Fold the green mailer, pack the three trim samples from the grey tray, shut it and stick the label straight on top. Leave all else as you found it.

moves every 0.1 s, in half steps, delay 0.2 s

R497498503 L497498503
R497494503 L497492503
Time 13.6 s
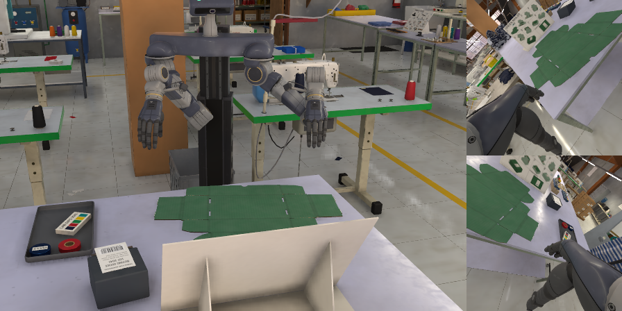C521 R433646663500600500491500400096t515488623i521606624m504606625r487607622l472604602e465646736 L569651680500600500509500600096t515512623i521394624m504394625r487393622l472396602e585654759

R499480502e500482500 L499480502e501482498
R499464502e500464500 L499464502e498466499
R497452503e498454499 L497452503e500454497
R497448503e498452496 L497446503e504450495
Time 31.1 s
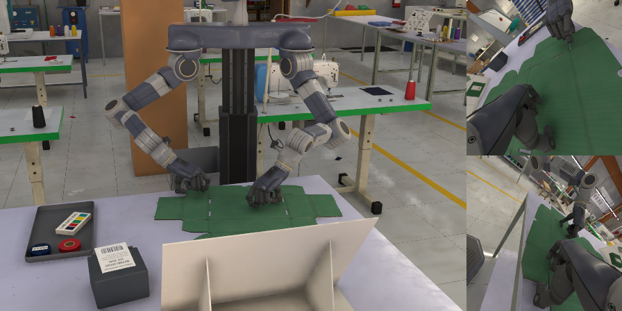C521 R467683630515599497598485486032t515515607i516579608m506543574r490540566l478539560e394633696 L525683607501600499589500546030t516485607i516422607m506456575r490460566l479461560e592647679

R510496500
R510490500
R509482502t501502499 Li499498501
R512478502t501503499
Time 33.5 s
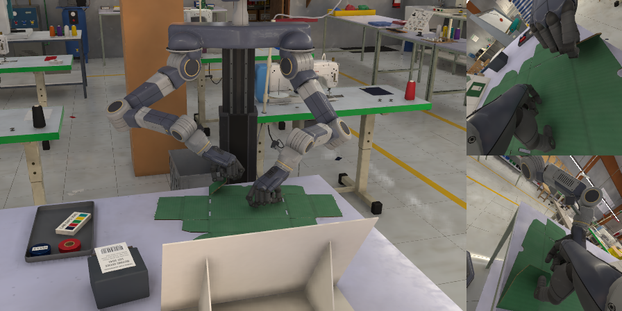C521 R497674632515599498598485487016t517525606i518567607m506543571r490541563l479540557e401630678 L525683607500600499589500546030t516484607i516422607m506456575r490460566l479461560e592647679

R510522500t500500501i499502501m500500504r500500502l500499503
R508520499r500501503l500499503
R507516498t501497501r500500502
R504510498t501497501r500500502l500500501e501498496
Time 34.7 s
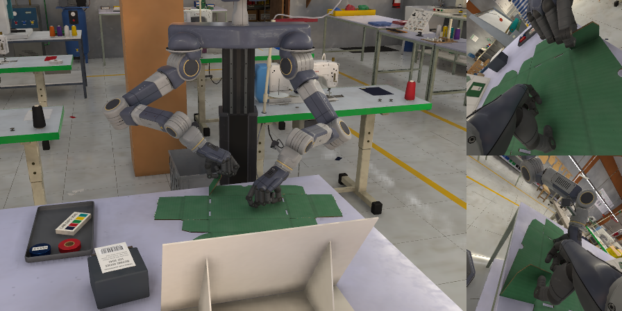C521 R489668631515599497598484487017t517524607i517569608m506543574r490541566l478539559e396626682 L525683607500600499589500546030t516485607i516422608m506456575r490460566l479461560e592646679

R476500413t499497500i499503500e520492457 Lt501502501
R480508395e532492443
R475512396500502500500t499496500i499504500e531490447
R468514401500506500500i500503500e531492453
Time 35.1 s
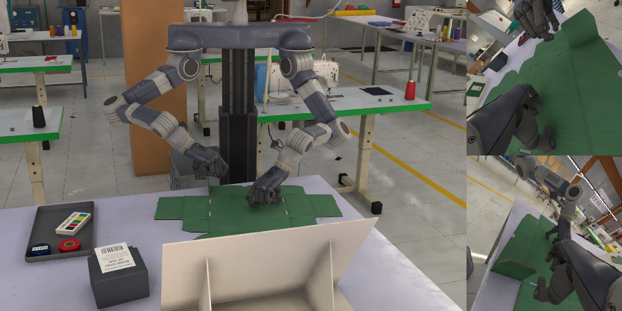C521 R481667616516599498598484487021t516522606i517572608m506543574r490541566l478539559e399624676 L525683607500600499589500546031t516485607i516421607m506456575r490460566l479461560e592646679

R461518403500508500500t500497500i500504500e533492454 Lt500502501
R458520403499508502500t500497501i500502500e537490453 Li499497502
R458520403499506502500t500496501i500503500e545486449
R463522407500506500500e552484447
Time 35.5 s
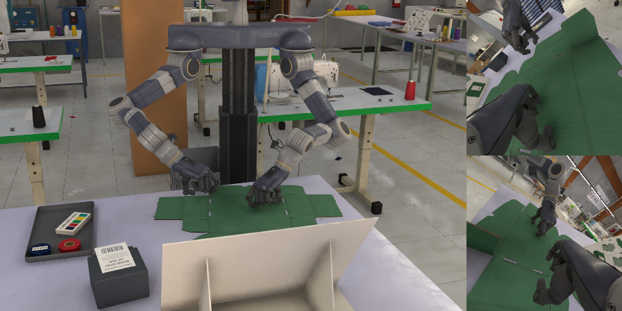C521 R472671592515599497597484482027t516518607i516576608m506543574r490541566l478539559e406622665 L525683607501600499589500546031t516485607i516421607m506456575r490460566l479461560e592647679

R467522418500508500500 Li499498502
R480514449 Lt499502501
R493506484499502502500
Lt499502501
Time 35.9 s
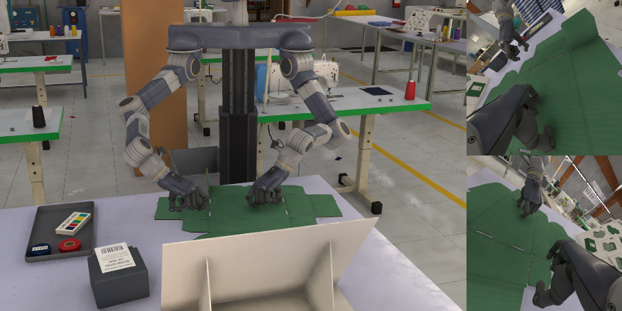C521 R467674578516599497596484479031t516515607i516578608m506543574r490541566l478539559e417619655 L525683607500600499589500546031t516485607i516421608m506456575r490460566l479461560e592647679

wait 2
Lt499502501
hold
R500502500
Lt498502501
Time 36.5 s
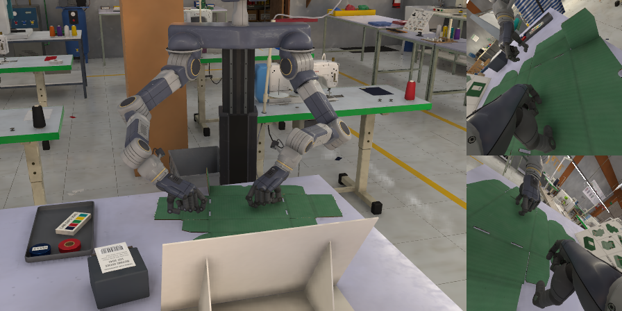C521 R467675578515599496596484478031t516515607i516578608m506543574r490541566l478539559e417619655 L525683607500600499589500546031t516485607i516421608m506456575r490460566l479461560e592647679

hold
Li499498501
hold
R503514497 Li500499501
R502538491
R503546490
R507536495
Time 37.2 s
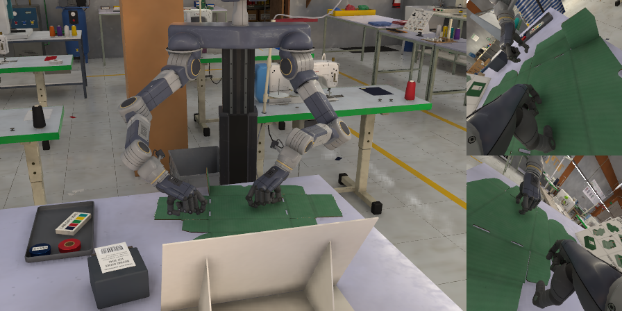C521 R467678577515599496596484478031t516515607i516578608m506543574r490541566l478539559e419621655 L525683607500600499589500546031t516485607i516421608m506456575r490460566l479461560e592647679

R507520498
R508508499
R513506500i499500500 Lt498502501
R514506502
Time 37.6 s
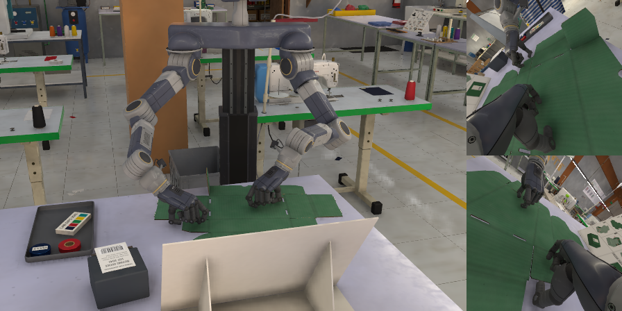C521 R468683576515599496596485478031t516515607i516578608m506543574r490541566l478539559e422622654 L525683607500600499589500546031t515485607i516421608m506456575r490460566l479461560e592647679

R513506500 Lt498501501
Rt500501500
R510504500
R509500502
R510494500t500502499
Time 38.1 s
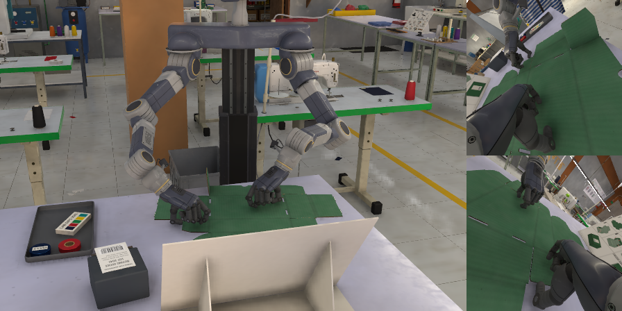C521 R469683576515599496596485478032t516514607i516578608m506543574r490541566l478539559e422622653 L524683607500600499589500546031t515485607i516421608m506456575r490460566l479461560e592647679

R510488500t501503499
R511482499
R513478500 Li500500501
R517472501t501504498e490486500
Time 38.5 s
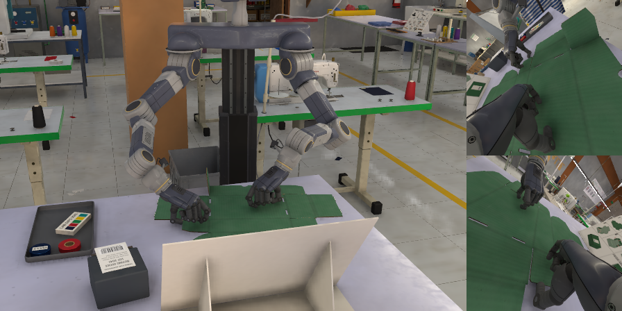C521 R469681576515599496596485478032t515514608i516578608m506543574r490541566l478539559e421622654 L524683607501600499589500546031t515485607i516421607m506456575r490460566l479461560e592647679

R523470501
R527468502
R533468501t502504498
R540470502t502504498 Lt498500501
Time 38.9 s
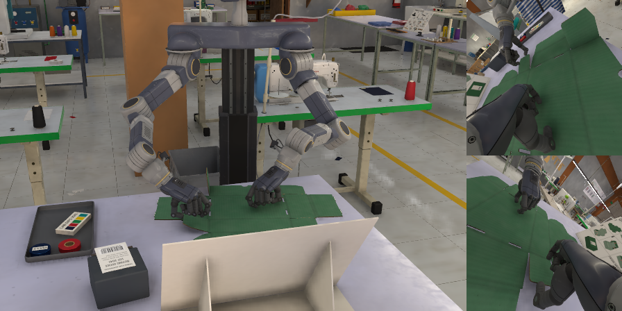C521 R470675576515599496596485478032t515514608i516578608m506543574r490541566l478539559e419619654 L524683607501600499589500546031t515485607i516421608m506456575r490460566l479461560e592647679

R546474501
R550482502t500502500i500499500
R550490502t500503500i500496499m500500498r500500498l501501498 Lt498500501
R551498504t500505500i501494499m500500497r500500497
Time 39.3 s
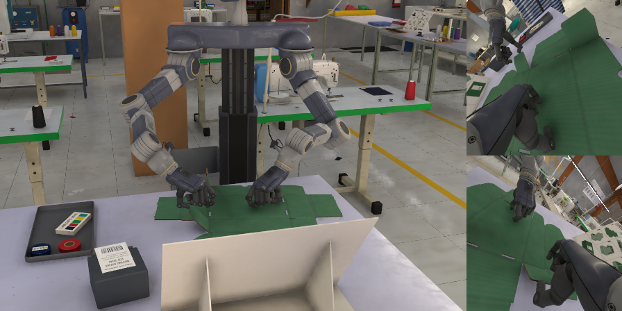C521 R476667576515599496596485478029t516517606i516578608m506543574r490541566l478539559e420616652 L524683607501600499589500546031t515485607i516421607m506456575r490460566l479461560e592647679

R551508504t501506499i501494499m500500497l501500497e512500495
R550516502t501506499i501495499m500500497r500500497l500500498
R547524503t501504500i501495499m500500497r500500497l500500498 Li500501501
R546518501m500500497r500500497l500500498
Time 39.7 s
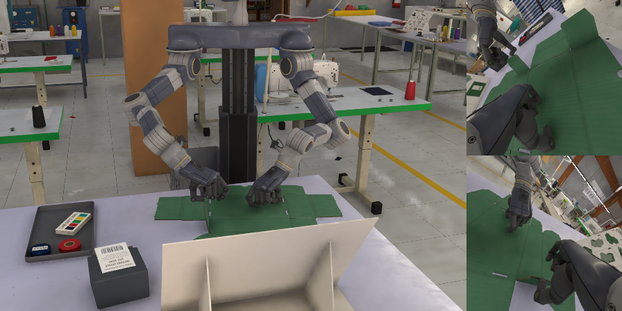C521 R486665577514599496597485479020t516523605i517572607m506544571r490541563l479539557e423615651 L525683608500600499589500546030t515484607i516420607m506456575r490460566l479461560e592647679

R540518502m500500497r500500497l501501498
R534522503t501502500i500499501m500500497l501501498 Li500502501
R530528501t500497501i499503502m500500506r500500505l500499504 Lt498501501
R523532501t500499501i499501501r500500507l500499506
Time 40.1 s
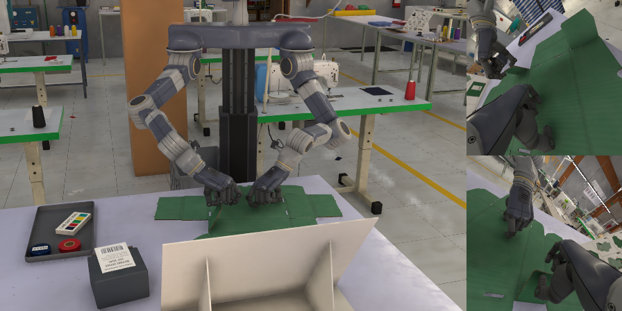C521 R496670578515599497596484479014t517526605i518567606m506544567r491541559l479540554e427618649 L525683608500600499589500546031t515484607i516421607m506456575r490460566l479461560e592647679

R517530501t500499501i500500501m500500506r500500503l500499503
R513526500r499500502l500500502
R510524500m500500501 Li500502501
R508522499
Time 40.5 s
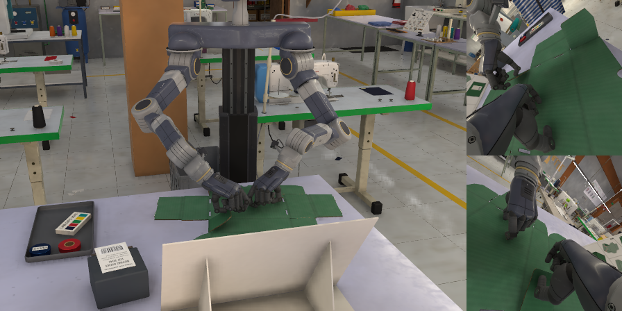C521 R500676578515599497596484478016t517525606i517568608m506543573r491540564l479539558e431621649 L525683608500600499589500546031t515484607i516421607m506456575r490460566l479461560e592647679

R506518499r500500501
R506514499
Li500502501
R494488498e490486497
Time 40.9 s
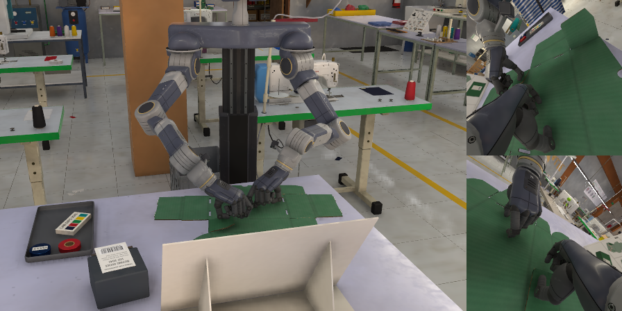C521 R501680578515599497596484478016t517525606i517568608m506543574r490540566l479539559e433623649 L525683608500600499589500546031t515484607i516421608m506456575r490460566l479461560e592647679

R481462497e476478498
R467450499e466478503 Li500503501
R454450499t501500501
R447460498t501500500
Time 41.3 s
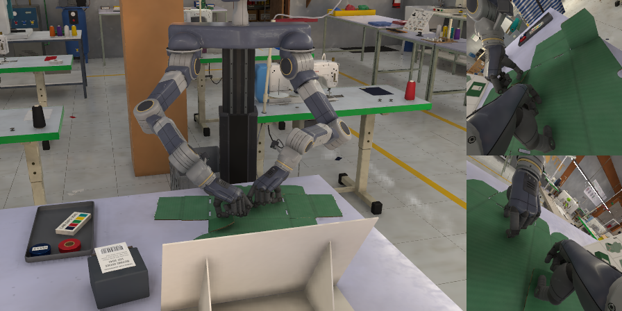C521 R499675578515599496596484478016t517525606i517568608m506543574r490540566l479539559e428619649 L525683607500600499589500546031t515485607i516421608m506456575r490460566l479461560e592647679

R446470496t500500499
R451484522500496500500t499498500i499502500
R463496563500490500500t499498500e438510540
R464506584502488501500t499496500i499504500e432516553
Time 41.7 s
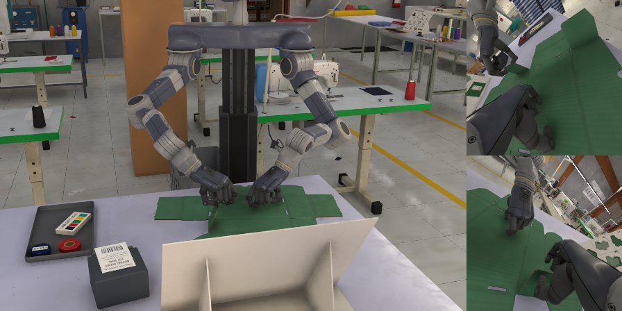C521 R487666580515599496597484479016t517525606i517569608m506543574r490540566l479539559e420617653 L525683607500600499589500546030t515485607i516422608m506456575r490460566l479461560e592647679

R452510577502490501500e439520558 Li500501501
R431514557t500496500i500504500e447518557 Lt498501502
R413518539e454514555
R402518528501502498500t500497500i500503499e459512552 Li500501500
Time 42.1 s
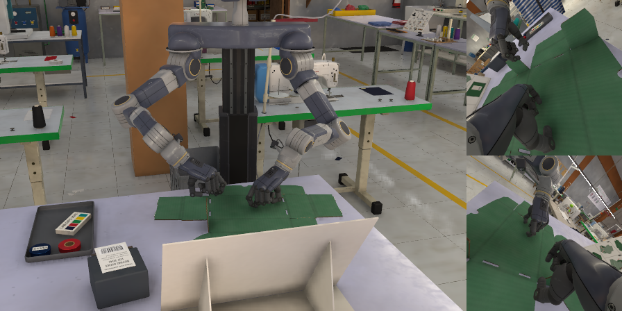C521 R478668595515599497598485486022t516521606i517572608m506543574r490540566l479539559e406621665 L525683608500600499589500546030t515485607i516422608m506456575r490460566l479461560e592647679

R401520525e465510549
R401520525502502501500t499497501i499504500e469508547
R400520523502502501500e473504545
R422516519 Li500500501
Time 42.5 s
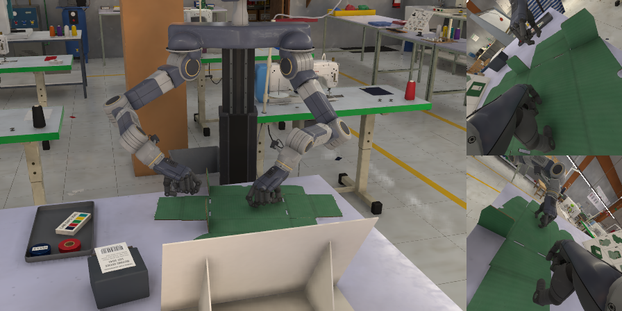C521 R456672601516599497597484485027t516518606i516576607m506543574r490540566l479539559e398624676 L525683608500600499589500546030t515484607i516422607m506456575r490460566l479461560e592647679

R465508507t500499500
hold
R504500498
hold
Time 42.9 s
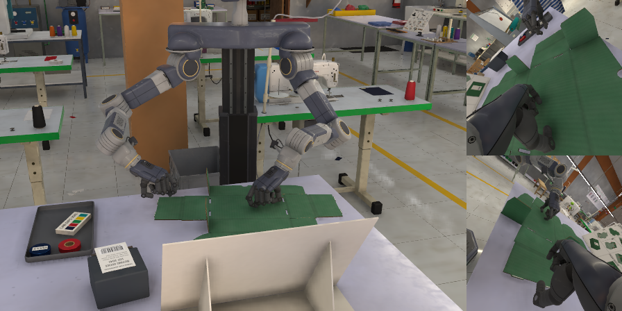C521 R443674604516599497597484484030t516516607i516579608m506543574r490540566l479539559e395624681 L525683608501600499589500546030t515484607i516422607m506456575r490460566l479461560e592647679

R503516500
R504542498 Li500499501
R507550498
R510536498
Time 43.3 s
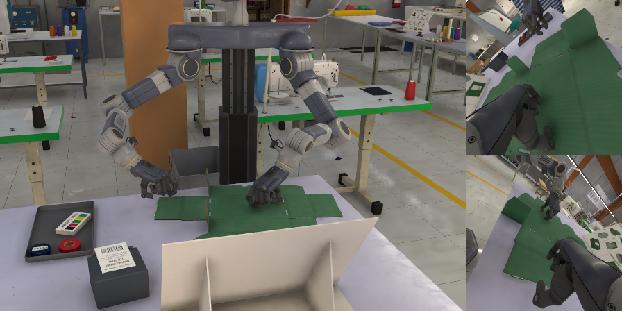C521 R443677605515599497597484484031t516516607i516579608m506543574r490540566l479539559e397626681 L525683608501600499589500546030t515484607i516422607m506456575r490460566l479461560e592647679

R508518499
R508506499
R511506499
R514506499 Li500499501
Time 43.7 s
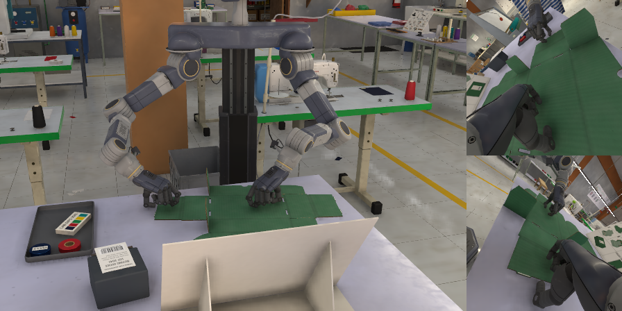C521 R445683604515599497597485484031t516516607i516579608m506543574r490540566l479539559e398628680 L525683608501600499589500546030t515484607i516422607m506456575r490460566l479461560e592647679

R513502500
R507494501
R506486499e493490502
R506480499t501501500 Li500498501
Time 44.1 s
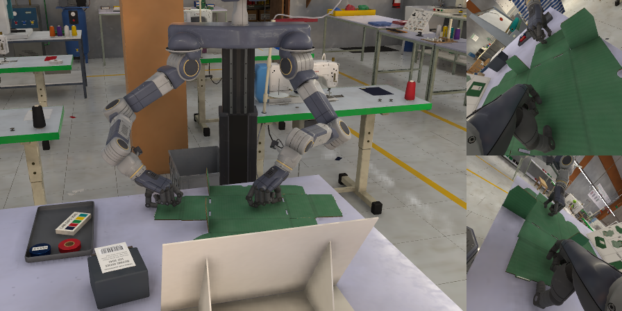C521 R446683604515599497598485484031t515515607i516579608m506543574r490540566l479539559e398628680 L525683608501600499589500546030t515484607i516422607m506456575r490460566l479461560e592647679

R508478499 Lt498502502
R510474500t502501499
R513470500t502502499
R516470500
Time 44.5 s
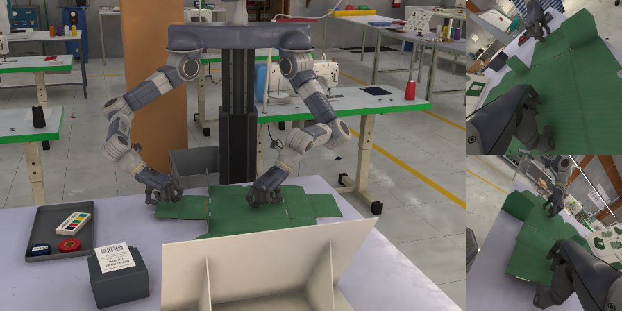C521 R447679604515599497598485484032t515514608i516579608m506543574r490540566l479539559e397626680 L525683608501600499589500546030t515484607i516422607m506456575r490460566l479461560e592647679

R517470501t502502499
R520472501
R523474501t502503498
R524478502e496488499
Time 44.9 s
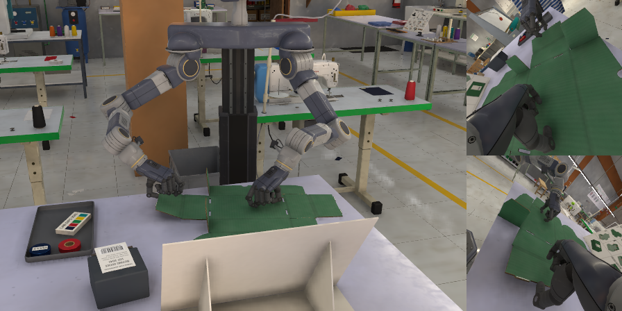C521 R448672604515599497598485484032t515514608i516579608m506543574r490540566l479539559e396624680 L524683608501600499589500546030t515485607i516422607m506456575r490460566l479461560e592647679

R524482502
R523484501 Li499497502
R504492501500502497500t500502500i500499500
R472508500498502490500t500504499i501495499m500500499r500500499l500500499
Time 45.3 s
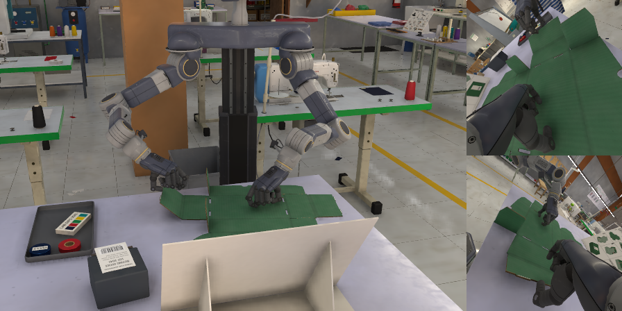C521 R452667605515599497598485484029t517517607i516579608m506543574r490540566l479539559e395622679 L524683608501600499589500546030t515485607i516422607m506456575r490460566l479461560e592646679

R449530499497500485500t500505499i501494498m500500497r500500497l500500498
R452554499498500480500t500502500i500497500m500500501r500500501l501500500
R464562499498500480500t500502501i500496501m500500501r500500501l501500501e515534510
R482556500496500483500i500496501m500500502e515528504
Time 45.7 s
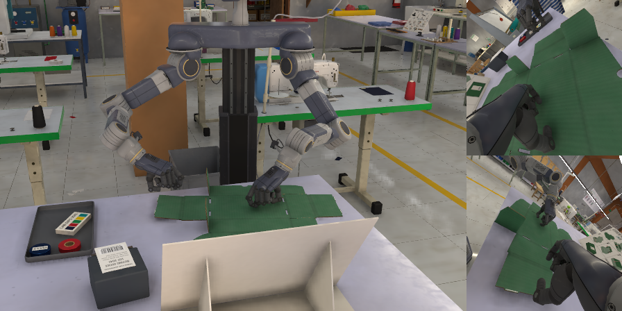C521 R446671605523597496596476484022t517521606i517574606m506543572r490540564l478539558e397628682 L525683608500600499589500546030t515484607i516422607m506456575r490460566l479461560e592647679

R494538501498500490500t500502500i500496500
R500518500t500503500
R501506498500500500500t500502499i500497499m500500499
Rt500506498i501494498m500500497r500500497l500500498 Li499497501
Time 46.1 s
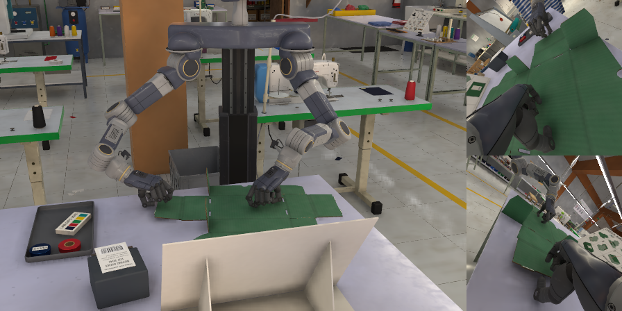C521 R442681605534594494593466484019t517523606i517569607m506543574r490540566l479539559e399632683 L525683608500600499589500546030t515484607i516422608m506456575r490460566l479461560e592647679

Rt501508497i501492497
R508506499501498498500t501507498i501494498m500500497r500500497l501500497
R516508500501494498500t501505500i501496500m500500497r500500497l501501497 Li499496502
R518502500500492500500m500500497r500500497
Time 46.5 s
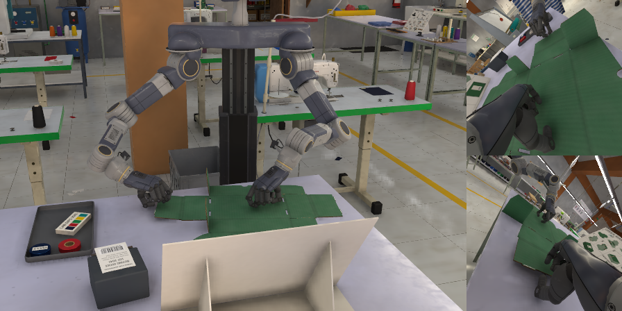C521 R442681605533594494593466484009t517529604i518563605m506543572r490540563l479539558e399632683 L525683608500600499589500546030t514484607i516422607m506456575r490460566l479461560e592647679

R516492500t501502501i500499501m500500497r500500497l500500498
R517478501t500501500i499501501m500500497r500501497l500500498
R523468501501500498500t501502500i499503502m500500506r500500504l500499503
R528466500i500501501r500500507l500499506
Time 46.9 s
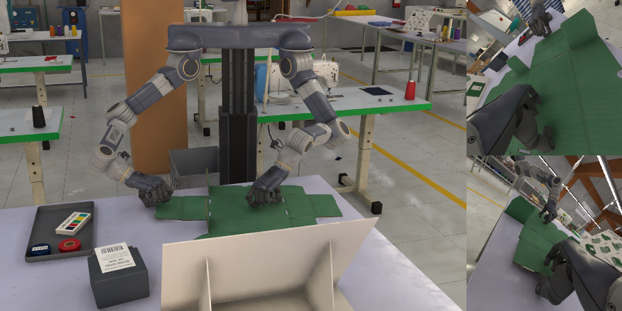C521 R443680605533594495593466487007t517530607i519560606m506543568r490540560l479540554e399631682 L524683608501600499589500546031t514485607i516422607m506456575r490460566l479461560e592647679

R534468503t501505498i500497499m500501504r500500505l500500504
R534476503501496498500m500501499r500501500l500501500e497492497 Lt499501502
R526490503501492496500m500500498r500501498
R516500503501488496500i500499500m500500498r500500498l500500498
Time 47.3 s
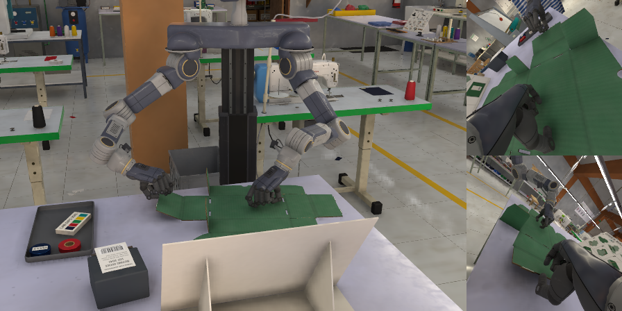C521 R445673605534594495593466487006t516531606i518560606m507544573r490540565l479539559e398629682 L524683608501600499589500546031t514485607i516422608m506456575r490460566l479461560e592647679

R510502503501488496500
R509502502501490496500t502502501i500499500
Rt502503501i500498500r500500499
R514500502t502503501i501497500m500500499l501501499
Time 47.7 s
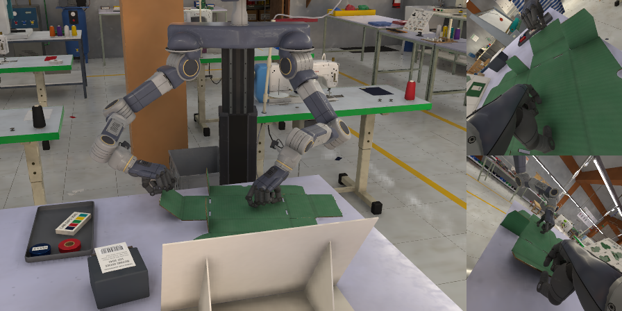C521 R446671606537593497593463494002t516534604i519559606m507544570r490540563l478539557e399628679 L524683608500600499589500546031t514484607i516421608m506456575r490460566l479461560e592647679

R522492502t502504500i501497499
R532486503500500503500t502505500i501496499m500500499r500501499
R537484502502500507500t502505500i500496499m500500499l500500499
R541482503503498513500t502505500i500496499m500500499r499501499
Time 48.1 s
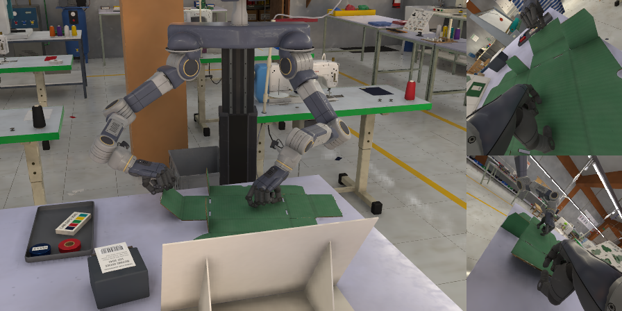C521 R449669606537593497593463495000t517537603i520555605m507544569r490541562l479540556e399628679 L524683608500600499589500546031t514484607i516421608m506456575r490460566l479461560e592647679

R547480503500498518500t501505501i500496499m500500499r499500499e491476490
R556476502501500524500t502505500i501496499m500500499r500500499l500500499
R561474501501500527500t501506499i501495498m500500499r500500499 Li500497501
R564472501502500525500t500502500i500497499m500500497r500501497l501501498
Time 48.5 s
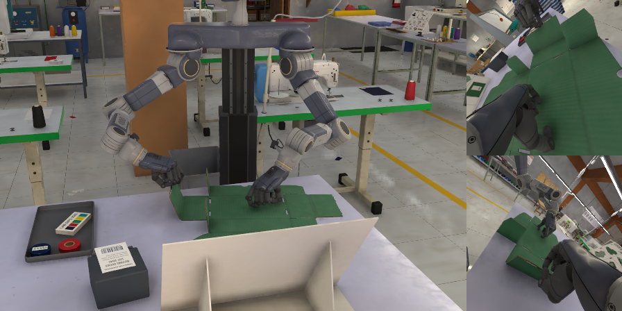C521 R456665607528596498596472496000t518541603i519552606m507544568r490541561l479540555e397623677 L525683608500600499589500546031t514484607i516421608m506456575r490460566l479461560e592647679

R567474501502500523500t500499501i500500501
R562474500500502516500m500501498l500501499e511464465 Li499498502
R557474500m500500501r500500501l500500501e510472472
R556474502t500501500i500499499l500499501e515484476
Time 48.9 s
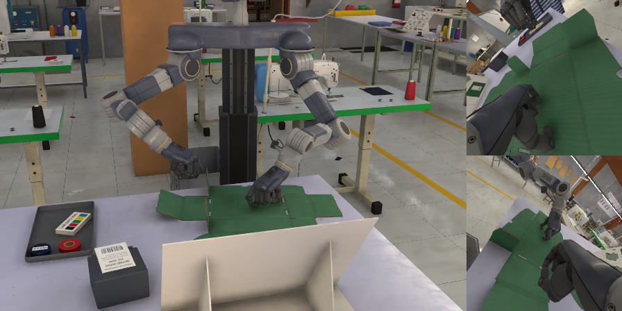C521 R469659607510600500599490496000t517541605i519553607m507544565r490542558l479541553e399615669 L525683608500600499589500546030t515484607i516421607m506456575r490460566l479461560e592647679

R556478502t501507497i501493496m500500502r500499502l501499502e518490476 Li499499502
R557484500t502513493i502488492r500500501l501500500e519488474
R560494500t501508496i501492495m500500497r500501497l500501498
R557504500t501503499i500496498m500500497r500501497
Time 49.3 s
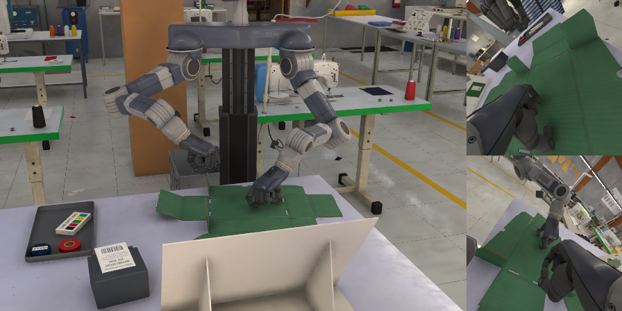C521 R483653608508600499600492495000t517542605i520552607m507544567r490541560l479540554e403612663 L524683608500600499589500546030t514484607i516421608m506456575r490460566l479461560e592647679

R554512501t500499500i498500500m500500497l500501498
R521506499i498501500m499500500l500500499
R464488496t500498501i500502500m500500504r500498503l500500501
R417482496t500495501i499506500m500499507r500498507l501498505e461494535
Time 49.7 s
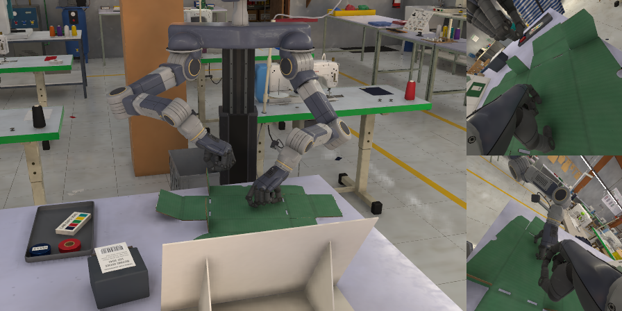C521 R493655608508600500600492495000t517541605i519552608m507544564r490542557l478542552e408613659 L524683608500600499589500546030t514484607i516421608m506456575r490460566l479461560e592647679

R394490496t500494501i499506500m500500506r500498507l501498507e456496544
R394506496t500493501i499507501m500500506r500500503e461502543
R404524496m500499503r500500502l500499503e471510538 Li500499501
R430518497t500495500i499505500m500500502r500500502
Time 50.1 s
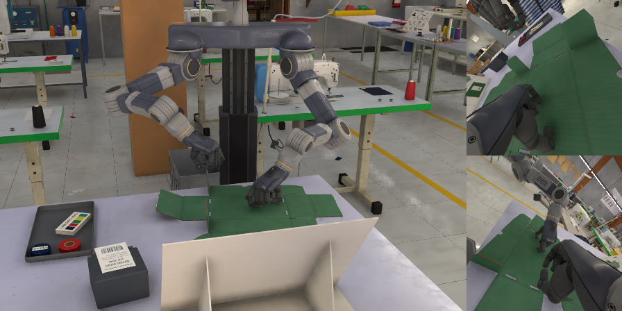C521 R475652607509600499599491495000t517536606i518558608m506543571r490540564l479539557e399612668 L524683608500600499589500546031t514485607i516421608m506456575r490460566l479461560e592647679

R464492496t500497500i499503500m500500501l500500501
R487472497t500496500i499503500
R493468499t500498500i500502500
R496476499
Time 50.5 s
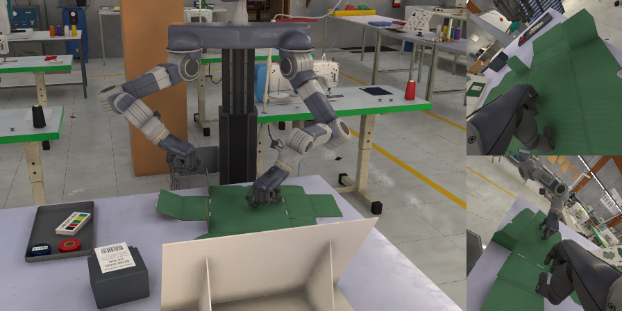C521 R462653607509600499599491495009t517530606i518564608m507543574r490540566l479539560e396612671 L524683608500600499589500546031t515485607i516421608m506456575r490460566l479461560e592647679

R498488499 Li499499501
hold
hold
Lt499502503
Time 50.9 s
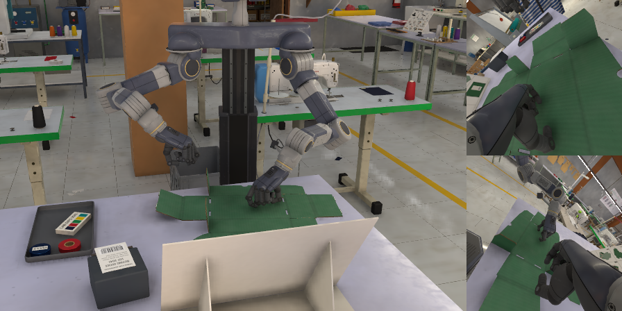C521 R461648607509600499599491495011t517529606i518566608m507543574r490540566l479539560e396611671 L524683608500600499589500546031t514484607i516421607m506456575r490460566l479461560e592647679

R480514496499502492500t500498500i500501500
R443536494498506477500e487538541
R420554493497510469500t500497500i500503500 Li500500501
R420562493497512466500
R440568494498508475500
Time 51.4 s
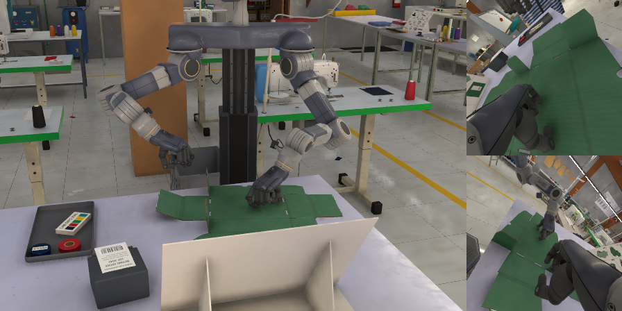C521 R454653606519598498598480492013t517527606i518567608m507543574r490540566l479539560e394618679 L524683608500600499589500546031t514484607i516421607m506456575r490460566l479461560e592647679

R464574496499504489500
R484578497e514524499
R494580498e515520494
R504564498t500501500i500499499
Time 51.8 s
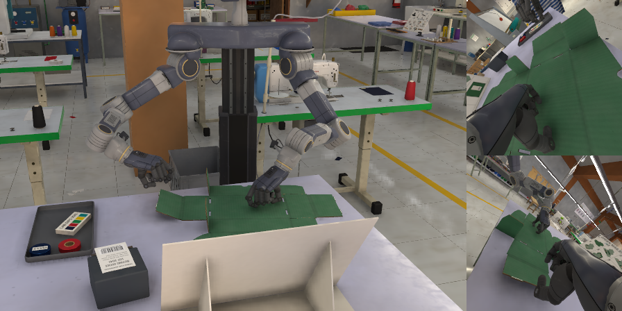C521 R442671605535594495593465487016t517525606i518569608m507543574r490540566l479539560e397628682 L524683608501600499589500546031t514485607i516422608m506456575r490460566l479461560e592647679

R514536499
R521512499500500500500i500499500 Lt498501502
R526496500500500497500t500504499i500496499m500500499r500501499l500500499 Li499499501
R523486501t500504500i500496500m500501500r500501500l501500500
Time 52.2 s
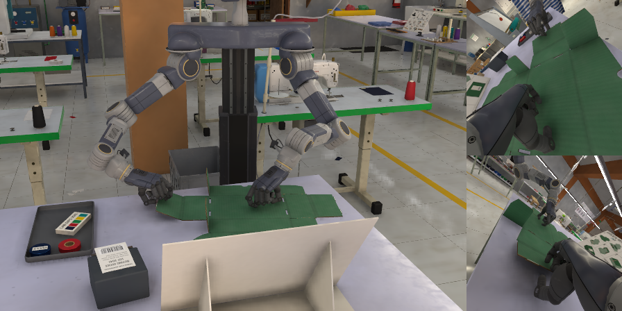C521 R444680605534594495593465487015t517526606i518568607m507543574r490540566l479539560e400631682 L524683608501600499589500546031t514485607i516422608m506456575r490460566l479461560e592647679

R516482500t500504500i500496500
R510482500i500496501m500500501r500500501
R507484501t500502500i500496500
R506486499500498500500i500495500
